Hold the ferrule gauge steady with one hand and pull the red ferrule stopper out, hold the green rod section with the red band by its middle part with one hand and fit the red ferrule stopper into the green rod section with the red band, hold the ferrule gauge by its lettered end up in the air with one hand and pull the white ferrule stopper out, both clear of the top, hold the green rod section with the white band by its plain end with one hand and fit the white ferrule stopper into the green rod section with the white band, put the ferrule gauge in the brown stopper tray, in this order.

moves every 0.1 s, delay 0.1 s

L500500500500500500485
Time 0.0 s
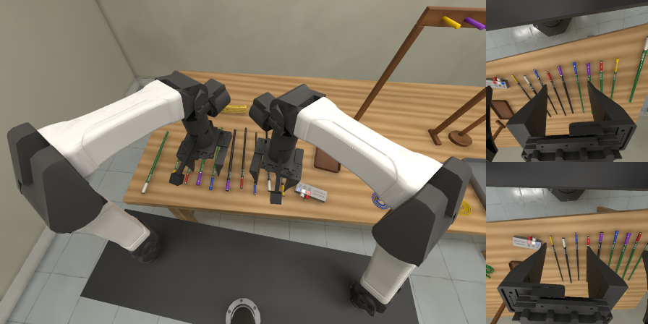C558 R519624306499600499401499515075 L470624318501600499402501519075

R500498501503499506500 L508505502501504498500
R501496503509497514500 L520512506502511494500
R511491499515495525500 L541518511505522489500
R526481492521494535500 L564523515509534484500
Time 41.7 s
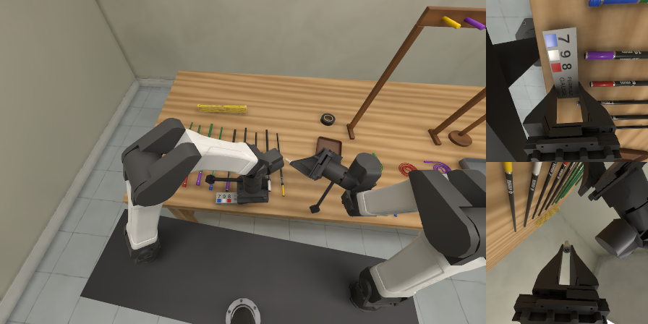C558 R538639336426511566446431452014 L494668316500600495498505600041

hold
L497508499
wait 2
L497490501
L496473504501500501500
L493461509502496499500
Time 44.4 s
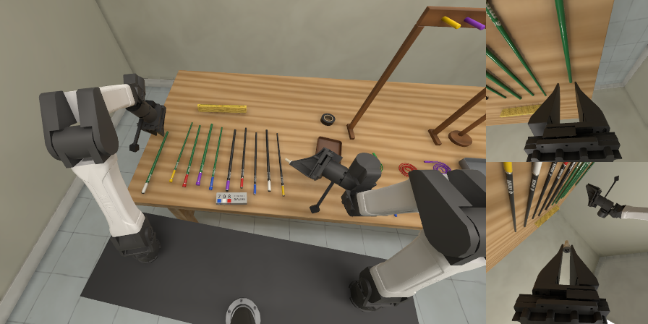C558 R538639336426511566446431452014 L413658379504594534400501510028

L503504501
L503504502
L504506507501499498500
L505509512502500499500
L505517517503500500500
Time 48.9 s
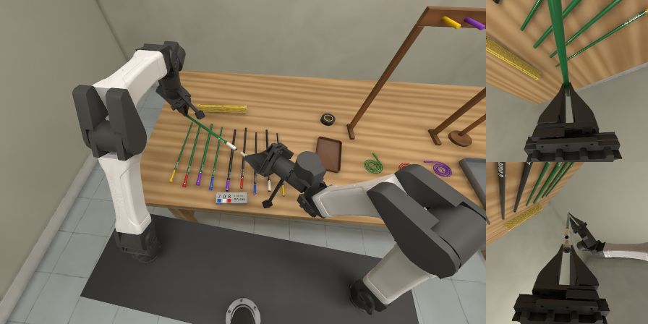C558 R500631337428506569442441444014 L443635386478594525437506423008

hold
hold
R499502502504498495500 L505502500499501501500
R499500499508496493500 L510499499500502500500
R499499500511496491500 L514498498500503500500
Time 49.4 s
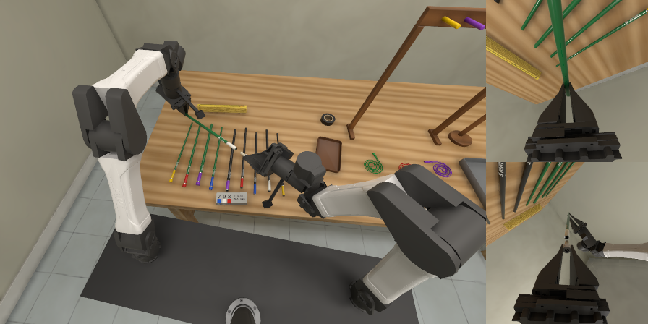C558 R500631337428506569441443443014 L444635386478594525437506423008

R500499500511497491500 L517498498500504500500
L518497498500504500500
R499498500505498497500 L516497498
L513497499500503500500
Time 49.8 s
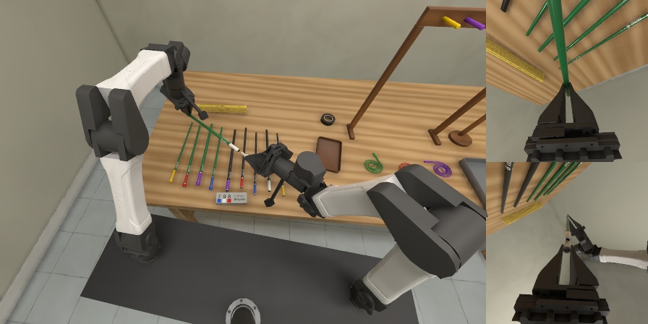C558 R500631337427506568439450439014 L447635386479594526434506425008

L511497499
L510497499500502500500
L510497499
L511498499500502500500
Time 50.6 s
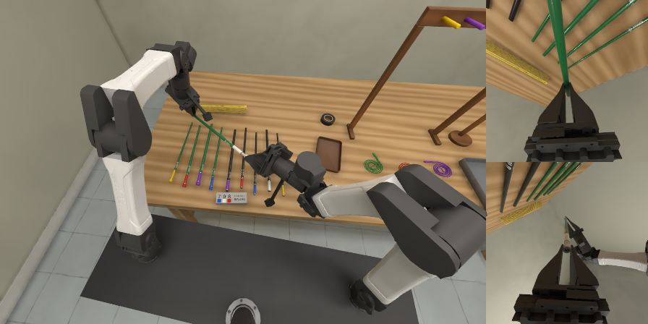C558 R500632337427506568439451438014 L451635385479594527431506428008

hold
R498497505504501497500 L509499493497502498500
R497496511506503494500 L514499486494503496500
R494495516510504491500 L522500476490505493500
R491493521514505488500 L530501466486506491500
R490488523518506486500 L539501455482508488500
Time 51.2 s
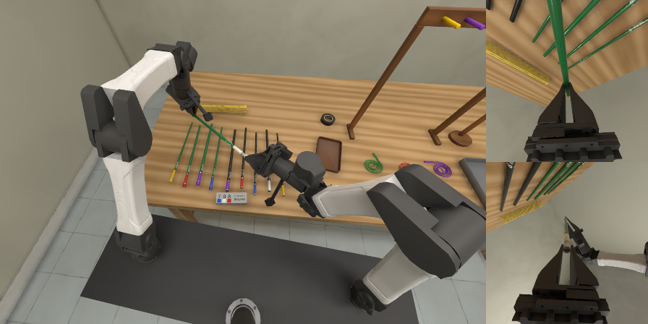C558 R500632338427506568437455437014 L452635385480594527431506428008

R489483524522506485500 L546501448479509486500
R490474521526505486500 L547500447478509485500
R490464519527504487500
R491463516525503490500 L546500448
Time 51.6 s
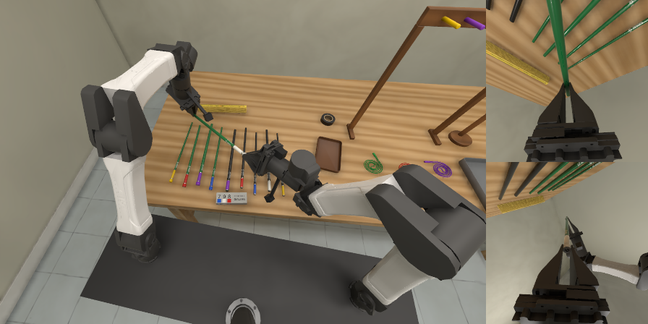C558 R498631340429506570431472433014 L452635384480594526431505428008

R490462514522502493500
R489462512518501498500
R489463511514501501500 L544503449479509486500
R491470508510501502500 L532502463485506490500
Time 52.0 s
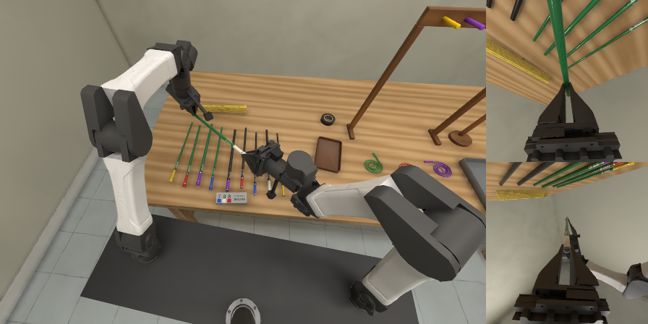C558 R498631340429506571429485431014 L452634385480594527431506428008

R493478506506501501500 L518501481492504494500
R495487503503500500500 L502499498499500499500
R496493500501500499500 L488496511505497503500
R497495500500500498500 L485496514506497504500
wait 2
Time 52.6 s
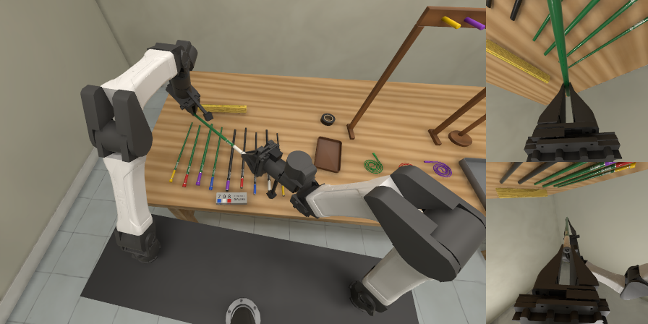C558 R498631340429506571429487430014 L451634386479594528432506427008

L490496511
hold
R498494500501500499522 L491496510
R498495500501500500500 L495497506503499501500
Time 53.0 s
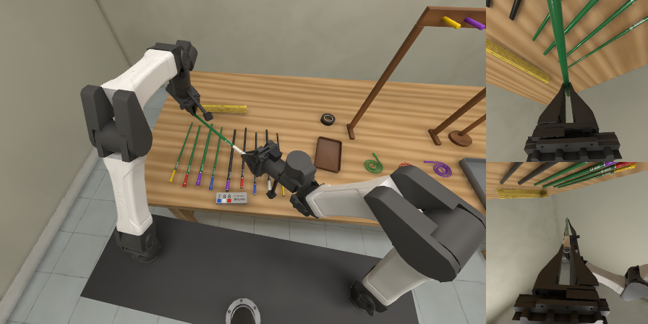C558 R498632340429507570429487431027 L450634386478593529432506427008

R499495501 L500497501500500500500
R499495501 L502497498
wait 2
L497501504499503499500
L492506511498507499500
R499498500501499500500 L485514519500514500500
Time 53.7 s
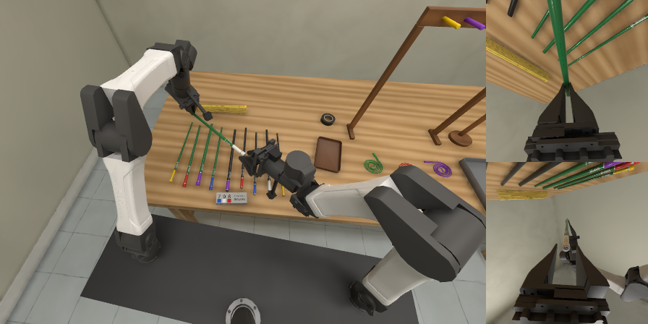C558 R498632340429508570429487431036 L450634387478593529431506428008

R499502498499498497524 L476523526502523500500
R498509493497494490500 L464527524506535502500
R497517486494489482500 L455527518509546503500
R497524477491482471500 L448535505507553505500
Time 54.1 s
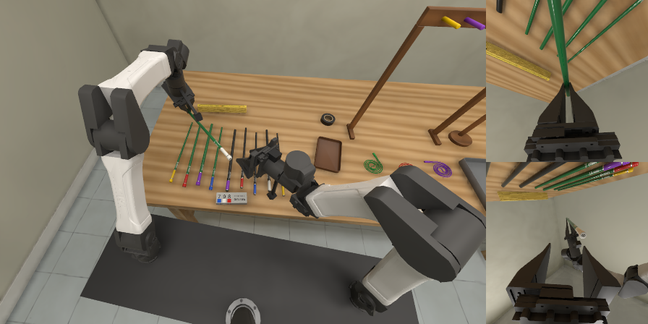C558 R498634339429510570430487430060 L444638391482592534421507439008

R497524470489476464500 L444534496506557505500
R498519466488472460500 L443533497507556503500
R500520462487470457500 L445537499506553502500
R504529459484470455500 L450542499505544501500
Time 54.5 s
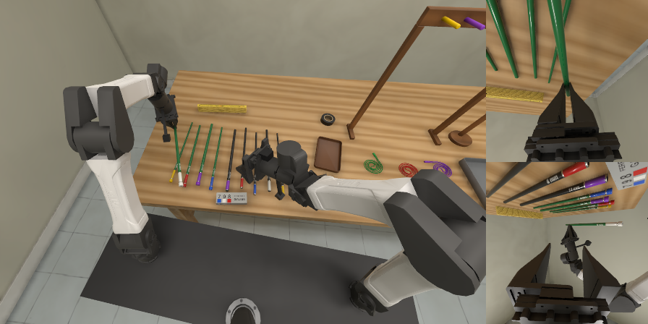C558 R496639335425539554442501418060 L425655385496594534402502481008

R508539457482470453500 L458544498503535501500
R512541457481471451500 L470542505502523501500
R515544459481472450500 L483541512502514500500
R519543458481473449500 L495537513501507499500
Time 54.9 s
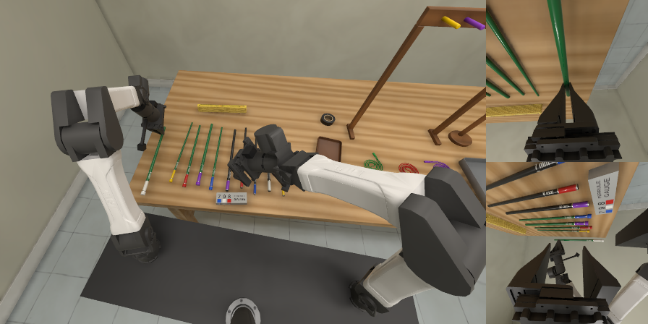C558 R493643328434568532465510407060 L413665384502593536400501505008

R521537458482473449500 L503530511500502499500
R520528461484473450500 L506520509
R517523465485473453500 L505512508501500499500
R513521470487475457500
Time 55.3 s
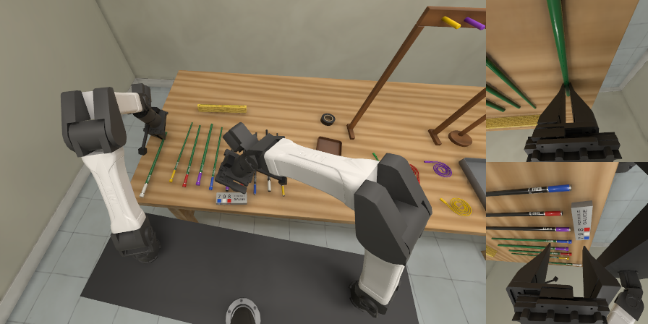C558 R492649321461591510491508401060 L413671385503594534400501507008

R508520475488478463500
R503519482492484473500
R498515490495489483500
R500510494
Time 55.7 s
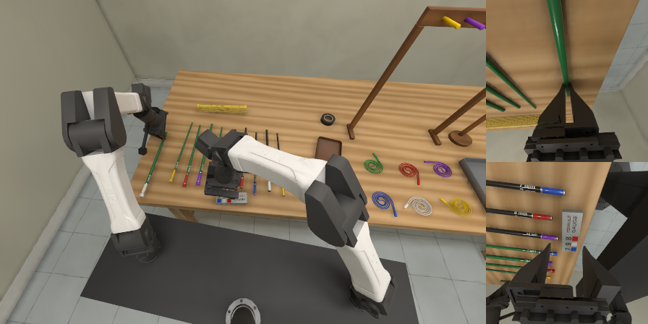C558 R489654316483599499509501400060 L413671385503594534400501507008

R501506498499496494500
hold
hold
L504507509502500499516
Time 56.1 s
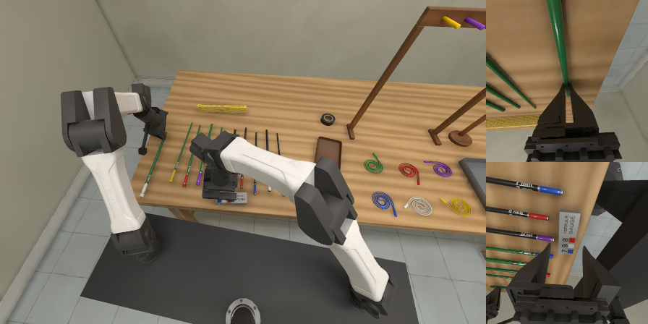C558 R489654316486599498511499401060 L413671385503594534400501507008

hold
hold
hold
hold
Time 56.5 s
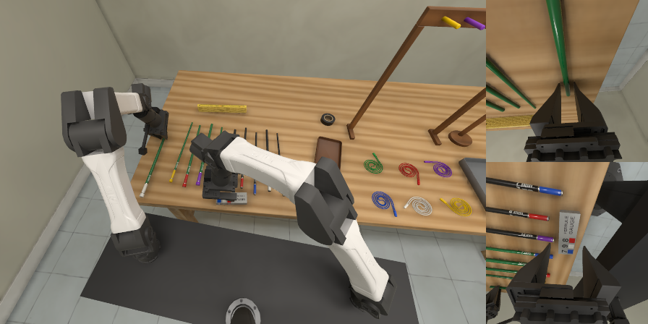C558 R489654316486599498511499401060 L413671385503594534400501507024

hold
R499513502500498498500 L503493496499501499500
R497521503501498499500 L502479485497501499500
R495530503 L502464476496501499500
R494538503502498499500 L502448469495501499500
R495546501 L502430474499501499500
R497549499500497497500 L501422483502501500500
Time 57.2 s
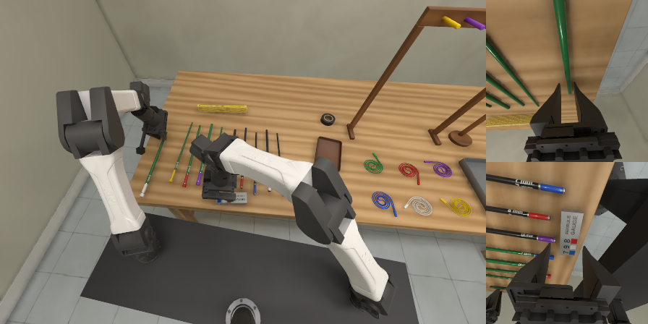C558 R487659316486599499511501401060 L413663380504595531400502506024

R498546497 L500433491504501500500
R499538497500497497500 L499449497504501500500
R501528497500497497500 L498466502504501500500
R501520497 L498479501
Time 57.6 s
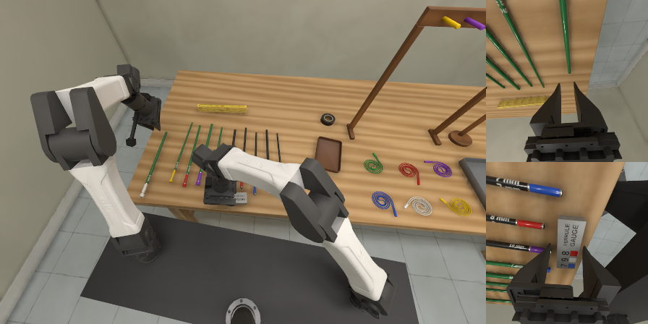C558 R487668316487599498511499401060 L413648379503594535400501506024

R502515498500498497500
hold
R503514497 L498486503
hold
R503514497499498497460
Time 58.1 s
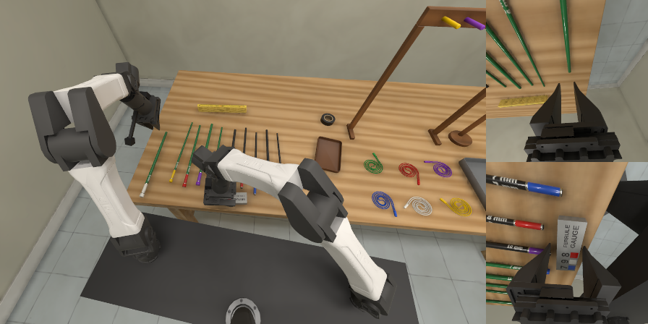C558 R487668316487599498512500401060 L414648379503594534400501506024

R503514497499498497460
R503514497499498497460
R503514497499498497490
R503514497499498497490
R503514497499498497490
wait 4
R503489502501499499500
R504466506502501501500
R509452509503507502500
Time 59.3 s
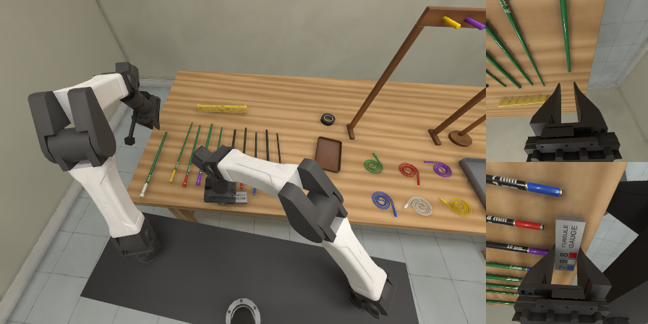C558 R487668316487599498512500401040 L413648379503594534400501506024

R516444513504514503500
R530449522506526505500
R548459533507537505500
R567474540506546504500
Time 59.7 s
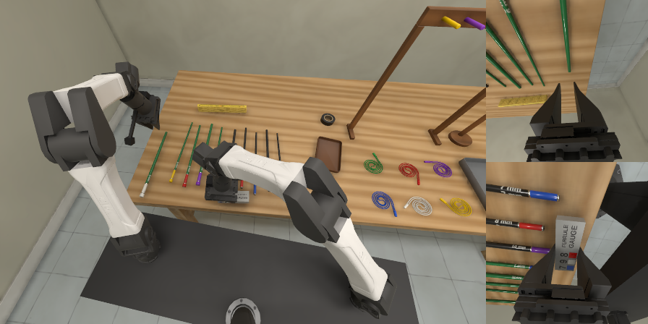C558 R491660318486599500502500400040 L413648379503594534400501506024

R580489542503550501500
R583497544502551500500
R581497543503551500500
R579492541504550500500
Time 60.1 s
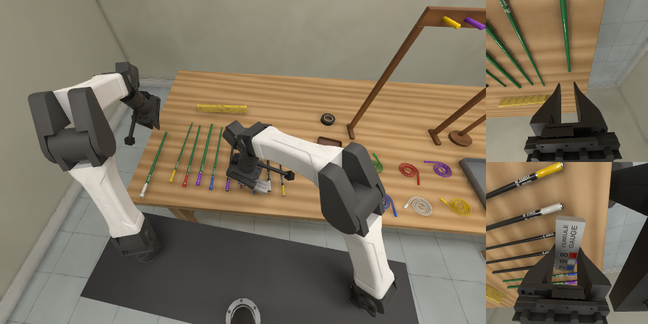C558 R514659329489599505460500408040 L413648379503594534400501506024

R578487539505550500500
R578489539504550499500
R579494538502550498500
R580496537500550498500
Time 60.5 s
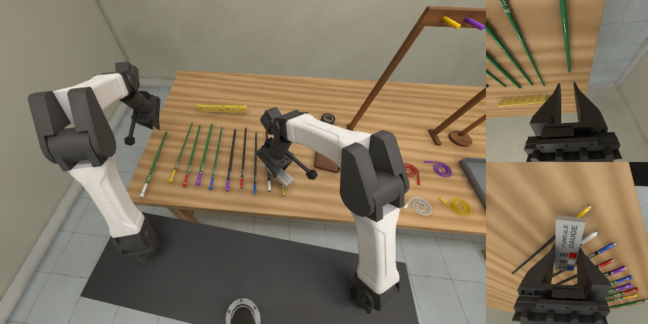C558 R538660340494599509424501435040 L413648379503594534400501506024

R580495539500550498500
R581498538499550498500
R581504533497550497500
R578509526496547498500
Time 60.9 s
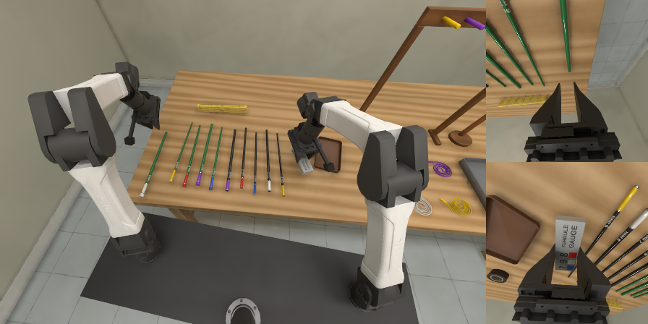C558 R561657353498599514403502475040 L413648379503594534400501506024

R572512523496543498500
R560517521498535499500
R546524519499526499500
R530533512
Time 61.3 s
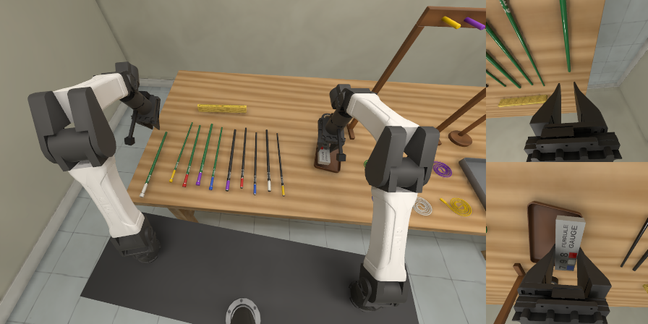C558 R582660362504599514401502513040 L413648379503594534400501506024

R515540506
R505537501497504500500
R501529501498502500500
hold
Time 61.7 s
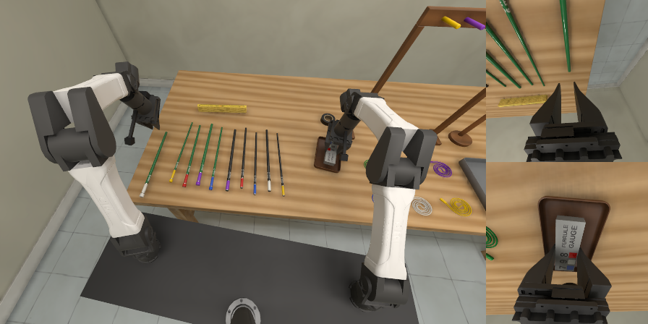C558 R587667363506599511403503522040 L413648379503594534400501506024

hold
R500514499499501500512
hold
hold
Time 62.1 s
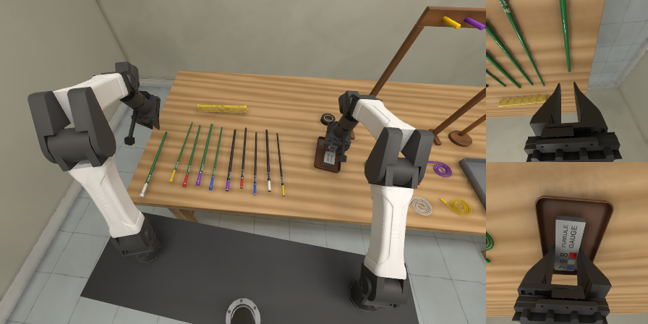C558 R588668364506599512403503522052 L413648379503594534400501506024

hold
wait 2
R499489497499501500500
R499465495500501499500
R498446490
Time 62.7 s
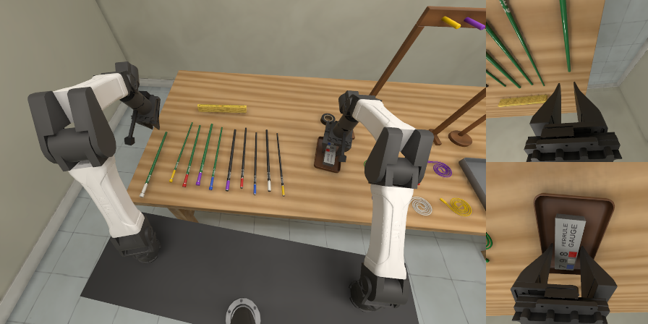C558 R588668364506599512403503522052 L413648379503594534400501506024

R498430486
R498418487
R498416488506501499500
R499428492507501499500
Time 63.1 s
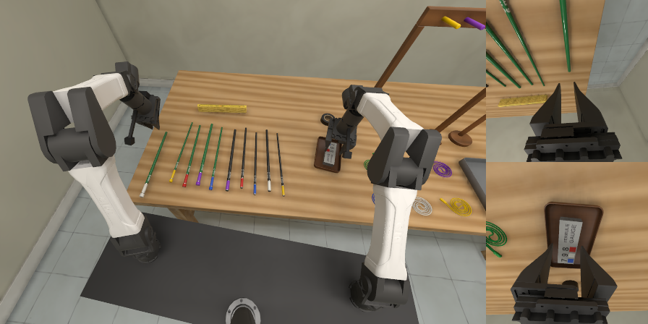C558 R587655360506599511403503522052 L413648379503594534400501506024

R499446494506501499500
R499465496
hold
hold
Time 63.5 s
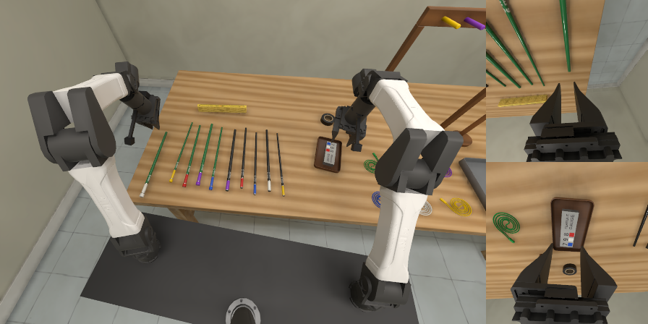C558 R587644359506599514403502522052 L413648379503594535400501506024

hold
hold
hold
hold
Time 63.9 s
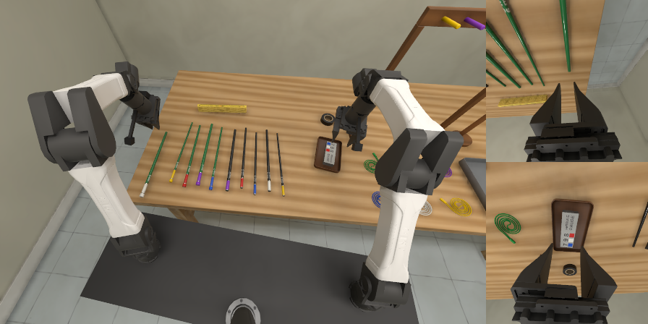C558 R587644359506599514403503522052 L413648379503594535400501506024

hold
hold
hold
hold
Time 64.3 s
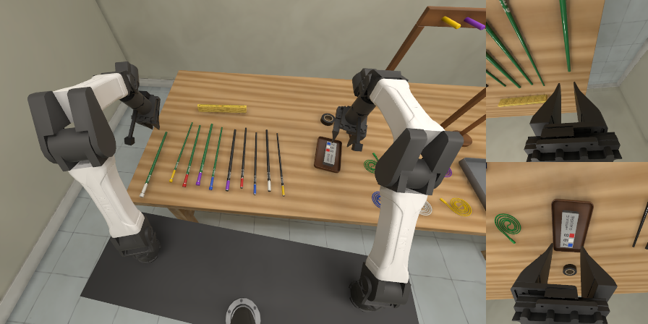C558 R587644359506599513403503522052 L413648379503594535400501506024

hold
hold
hold
hold
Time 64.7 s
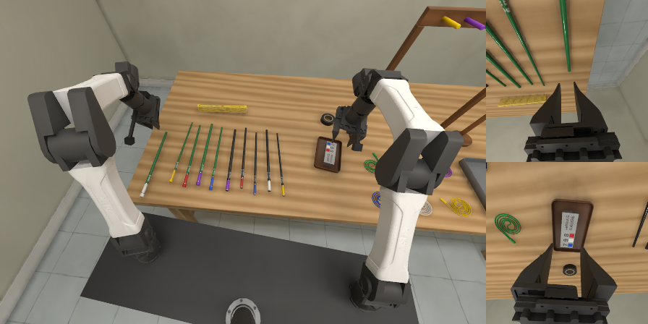C558 R587644359506599513403503522052 L413648379503594535400501506024

done
